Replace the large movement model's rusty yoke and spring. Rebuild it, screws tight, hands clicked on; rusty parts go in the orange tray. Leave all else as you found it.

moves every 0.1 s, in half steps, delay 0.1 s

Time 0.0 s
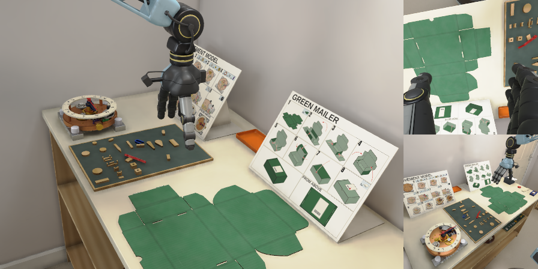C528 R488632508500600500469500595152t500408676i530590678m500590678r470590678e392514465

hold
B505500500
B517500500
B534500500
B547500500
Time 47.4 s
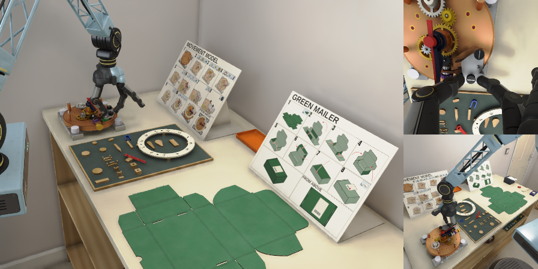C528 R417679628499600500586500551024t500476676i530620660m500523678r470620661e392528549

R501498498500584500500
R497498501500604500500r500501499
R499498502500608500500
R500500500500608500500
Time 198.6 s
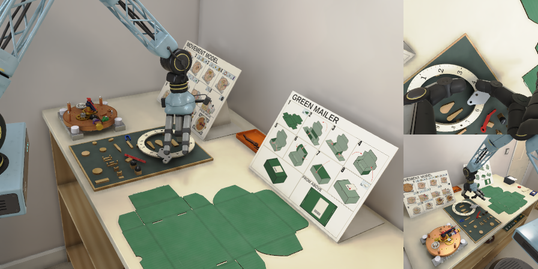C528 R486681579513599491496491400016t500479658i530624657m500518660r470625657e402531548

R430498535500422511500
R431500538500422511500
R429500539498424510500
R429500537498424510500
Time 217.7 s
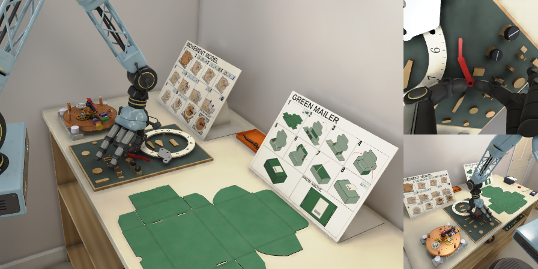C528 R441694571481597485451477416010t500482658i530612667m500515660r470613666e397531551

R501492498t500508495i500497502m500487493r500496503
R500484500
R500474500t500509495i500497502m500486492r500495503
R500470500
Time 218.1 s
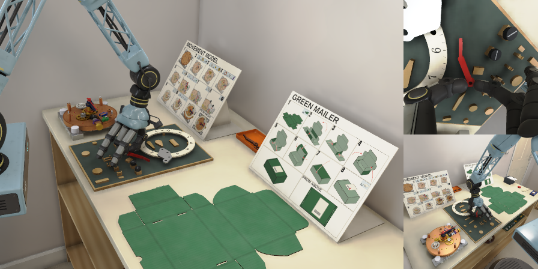C528 R441691571479596484452476416010t500482658i530609669m500515660r470609669e396530550

R500478500t500511494i500497502m500484491
Ri500497502m500483491r500497501
R500498500499500502500
Rt500512493i500497501m500482489r500497502
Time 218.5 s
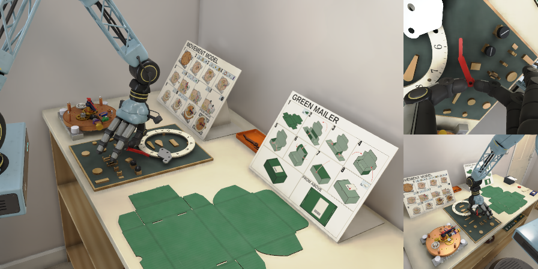C528 R441688571479596484452476416010t500482658i530606671m500515660r470605671e395529549

hold
R505498493501494498500t500513492i500497501m500480488r500497502
R518490484502480496500i500497502r500497502
R532486468503464493500t500514492i500497502m500479487r500496502
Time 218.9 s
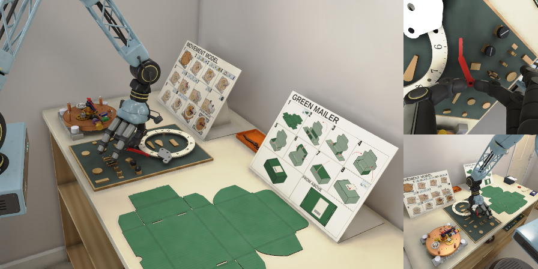C528 R442688570479597484454476414010t500482658i530602672m500515661r470602673e395528548

R548488451505444489500
R559496441506432485500t500514491i500497501m500478486r500497501
R562500438508426486500t500515490i500497501m500477485r500497501
R555508443507434488500i500496501m500476485r500497501
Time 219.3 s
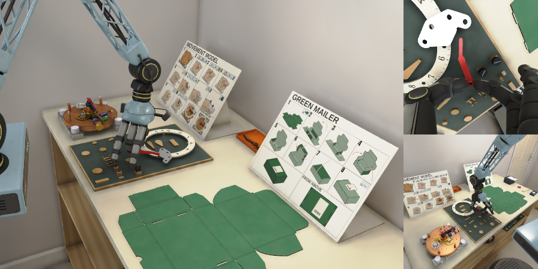C528 R453686561493598483489482402010t500482658i530599674m500515661r470598674e397524541

R537524461506456492500
R520532480502476495500
R505524493i500499501r500498501
hold
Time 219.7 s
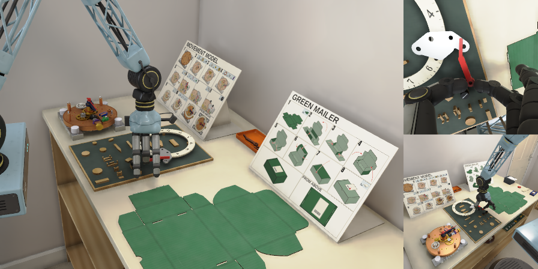C528 R460691554502599485517485403010t500482658i530595675m500515661r470596675e402524539

R501498498
hold
hold
hold
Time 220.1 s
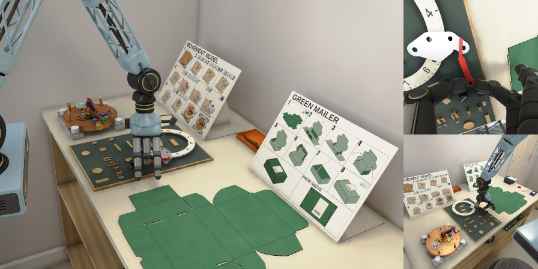C528 R460691554503599485517485403010t500482658i530595676m500515661r470595676e401524539

R500512500
R498522499
R498526499
R498520499t500512493m500482490
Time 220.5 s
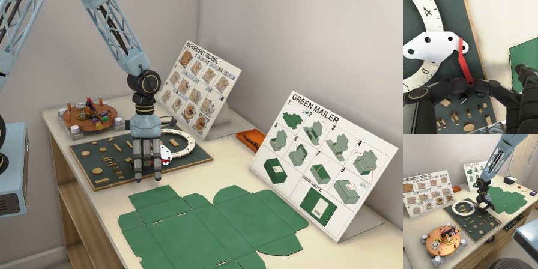C528 R460694554503599485517485403010t500482658i530595676m500515661r470595676e403526541

R500512500t500504498m500493497
Rt500499500m500501500
hold
Rt500498501
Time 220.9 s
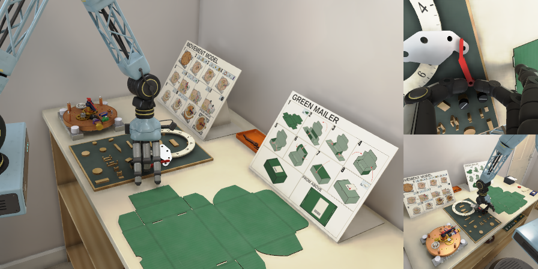C528 R460695554503599485517485402010t500482658i530595676m500516661r470595676e404527542

Rm500501500
Rt500496500m500503500
Rm500504500
Rt500498500i500511494m500502500r500511494
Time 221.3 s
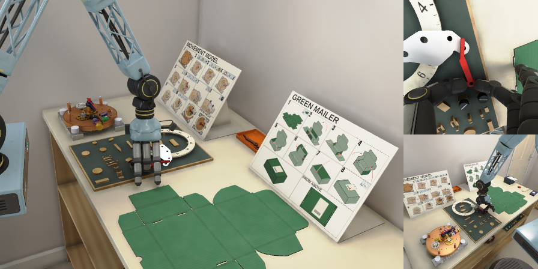C528 R460696554503599485517485403014t500480659i530595676m500518661r470595676e404527542

Ri500519489r500520489
Ri500520488m500499499r500520489
Rt500501499i500519488r500515490
Ri500513491r500512491
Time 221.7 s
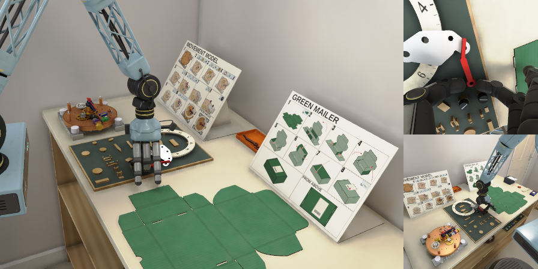C528 R460696554503599485517485403017t500478658i530613666m500519661r470614666e404527542

Ri500509493r500509493
hold
Rr500502498
R500486500500496500500i500502498r500501499
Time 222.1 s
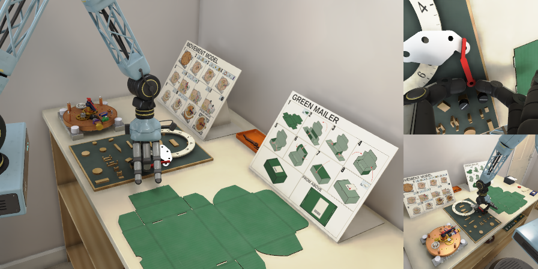C528 R460696554503599485517485403016t500479658i530623659m500519660r470623659e404527542

R500460500500488500500r500502498
R498448499502470501500r500503497
R498460499502446501500i500503497
R499482497501428503500
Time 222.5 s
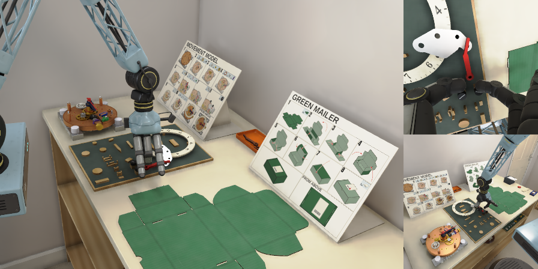C528 R459688554505599487536486408016t500479658i530623659m500519660r470622659e401521535

R498494499501422503500r500504497
R498498499501420503500
R498498499502420501500r500502498
R499500497502422501500
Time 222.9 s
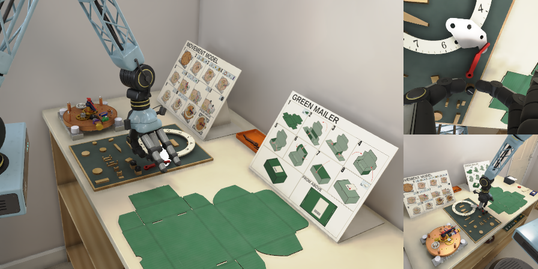C528 R459687554510599492580487441016t500479658i530622659m500519660r470625657e403518527

R501500498501424503500
R501500498501422503500
R500500500501422503500
R498500499501422503500
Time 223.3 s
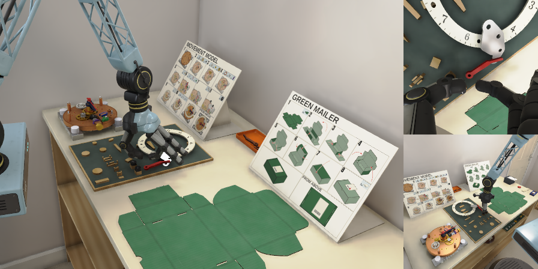C528 R459687554511599499599489492016t500479658i530622659m500519660r470625657e409517519

R499500497501422503500e542498444
R501500498501422503500
R501500498500422504500
R500500500498422504500
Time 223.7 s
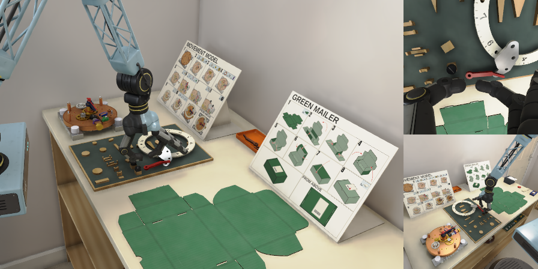C528 R459687554509600504588490546016t500479658i530622659m500519660r470625657e416517509

R500500500498422504500
R500500500499422502500
R501500498499424502500
R502500501499424502500
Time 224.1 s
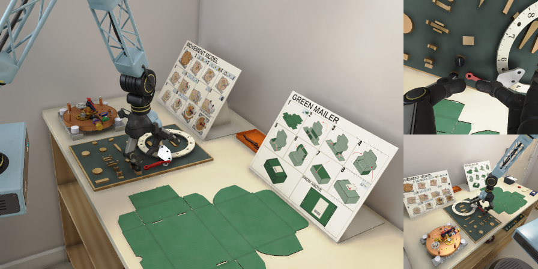C528 R459687554505600506551492586016t500479658i530622659m500519660r470625657e424518500

R500502500498422504500
R500502500499422502500
R500500500499422502500
R499500502497422501500
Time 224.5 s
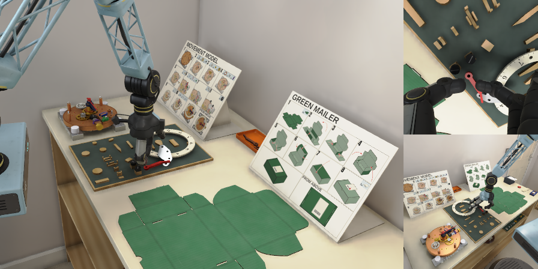C528 R459687554500600506499494600016t500479658i530622659m500519660r470625657e432521491

R500500500497422501500
R500502500498422499500
R500500500498422499500
R499506502500432500500
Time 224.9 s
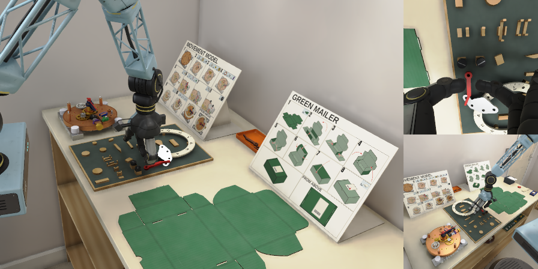C528 R459687554498600504446496584016t500479658i530622659m500519660r470625657e439526485

R501514503500450500500e532526481
R500518500500472500500
R500510500500488500500
hold
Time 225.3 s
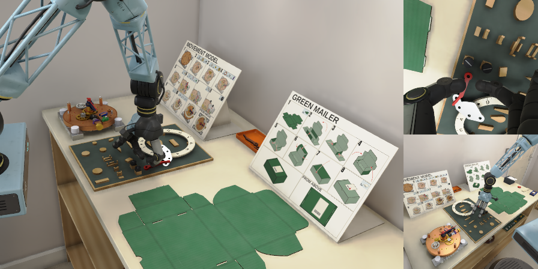C528 R460689554497600503427496568016t500479658i530622659m500519660r470625657e443530482

hold
hold
hold
hold
R502508496508504492500
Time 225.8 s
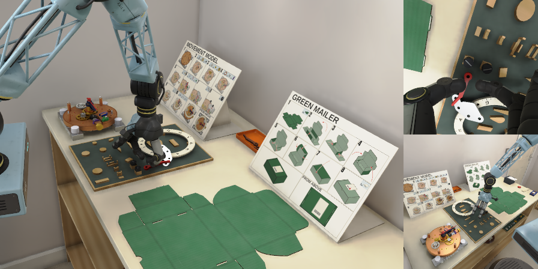C528 R460689554497600503427496568016t500479658i530622659m500519660r470625657e443529482

R502516495515506485500
R500522491516504483500
R501522494515504487500
R500520496
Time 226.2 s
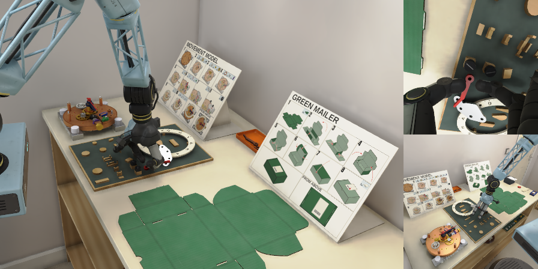C528 R460694553506599513429496570016t500479658i530622659m500519660r470625657e438526488

R501514498
R498508499
hold
hold
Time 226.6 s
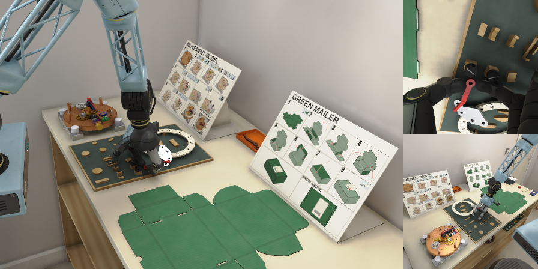C528 R460696553507599514429495571016t500479658i530622659m500519660r470625657e438526490

Rt500501500i500502498m500498500
Rt500505500m500495500
hold
Ri500503497m500495500
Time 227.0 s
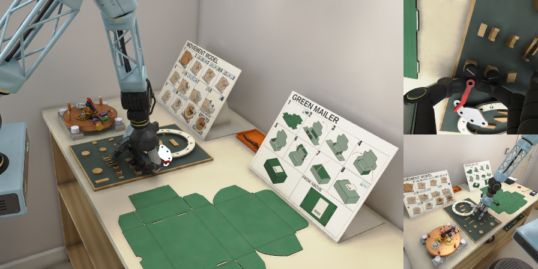C528 R460695553508599514429495571011t500482658i530621660m500516660r470625657e437526490

Rt500501499i500503497m500496498
Rt500506496i500500499m500487493r500495505
Rt500511493i500497503m500480487r500493506
Rt500514491i500494505m500477485r500493506
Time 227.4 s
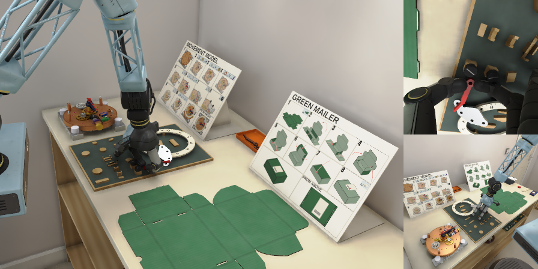C528 R460695553508599514429495571010t500482658i530618663m500515660r470621660e437526490

Rt500515491i500493505m500476485r500492506
R503498499502498505500i500493505r500492506
R503494499503498512500i500494504r500492506
R503492497504498515500i500493504r500492505
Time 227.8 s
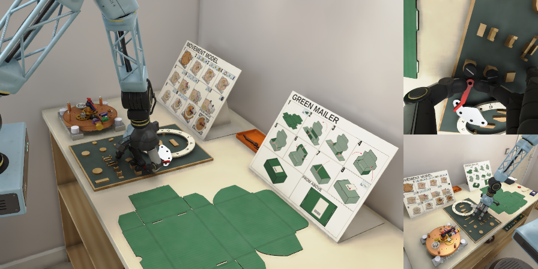C528 R460695553504599515429492570010t500482658i530611668m500515660r470612667e441528485

R501492498504498515500i500493504r500492505
R502494501503498512500i500493504r500493504
R503494499504498511500i500493504r500493504
R503494499503498508500
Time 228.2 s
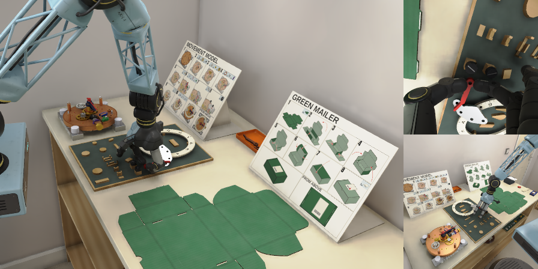C528 R460693553495598517429485569010t500482658i530603673m500515660r470604672e447533473

R500494500503500508500i500495502r500495503
R500496500501500507500
R501498498502500505500i500497501r500497501
R500492500i500496501m500477486r500499500
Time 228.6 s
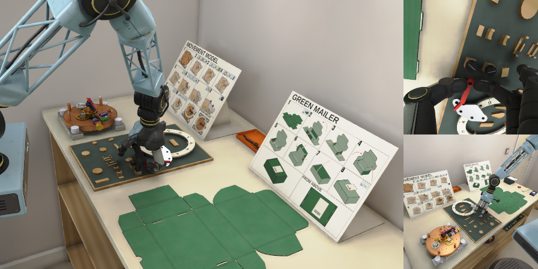C528 R460692553491598518429481568010t500482659i530598675m500515660r470599675e450536468

R500484500501500503500
R500474500i500498501r500497501
R500470500
R500480500
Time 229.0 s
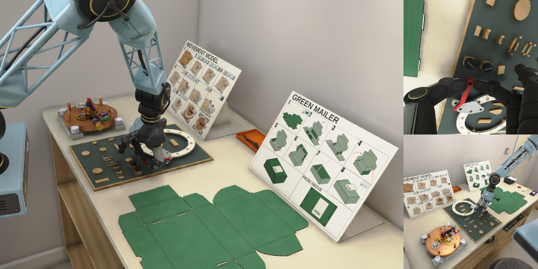C528 R460688553490598519430480568010t500482659i530595676m500515660r470596676e448534465

R500492500
hold
hold
hold
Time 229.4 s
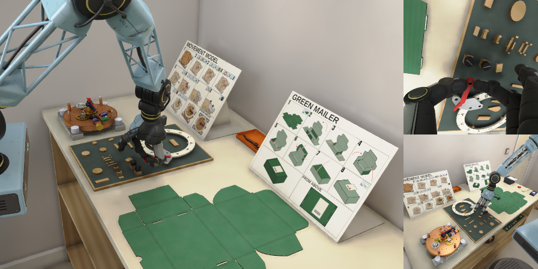C528 R460687553490598519430479568010t500482659i530595676m500515660r470595676e448534464

hold
hold
R500502500
hold
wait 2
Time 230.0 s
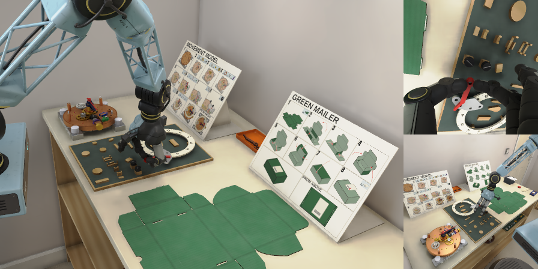C528 R460687553490598519430479568010t500482659i530595676m500515660r470595676e448534464

R499474502500502500500
R498452510498508499500
R487442529496528498500
R479454554496548498500
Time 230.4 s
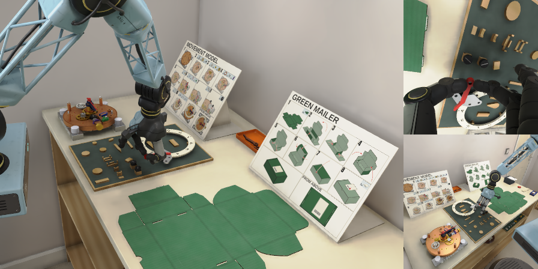C528 R460680555492598519435480574010t500482659i530595676m500515660r470595676e442529465

R474474565496556498500e451458577
R475490563496554498500e472478569
R475498557496554498500e485490563
R476498559496554500500e487492564
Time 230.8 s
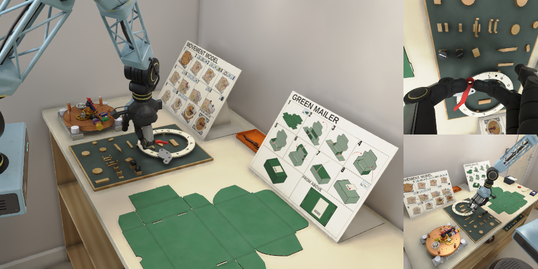C528 R455677567500598518468483593010t500482659i530595676m500515660r470595676e435523480

R474498560496554500500e487496564
R476500559497554501500e491502561
R476500559497554501500e486500566
R476500559497554501500e477496573
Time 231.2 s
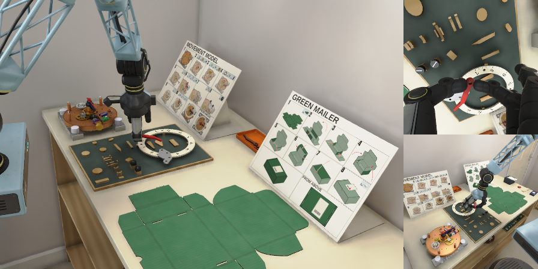C528 R450677578505599515501485599010t500482659i530595676m500515660r470595676e433523493

R475498561496554500500e467496580
R475500563496556500500e467500580
R475498568497560501500e470504579
R472500573497564503500
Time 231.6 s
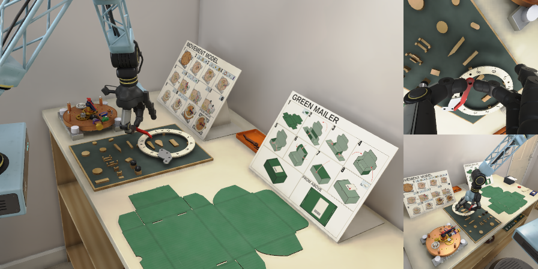C528 R445676591508599509539488591010t500482659i530595676m500515660r470595676e427523509

R471500577497568503500
R469500580497570503500
R469498580497572503500
R468498582498574504500
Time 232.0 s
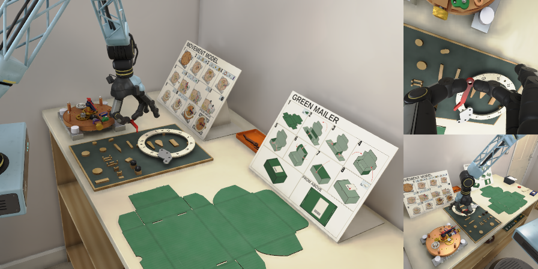C528 R438676608508600502581492558010t500482659i530595676m500515660r470595676e421526525

R468500582500574504500t500516489e480528570
R468500582501572503500e482530566
R471500581501572503500
R470500583503574503500
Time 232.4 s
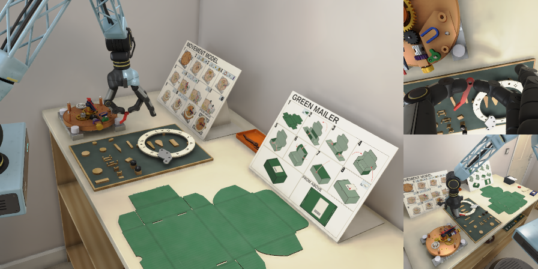C528 R433676622506600498599495516010t500482658i530595676m500515661r470595676e417532539

R467502580502572505500
R467508566503562503500
R464514548503548503500
R462518518504526502500
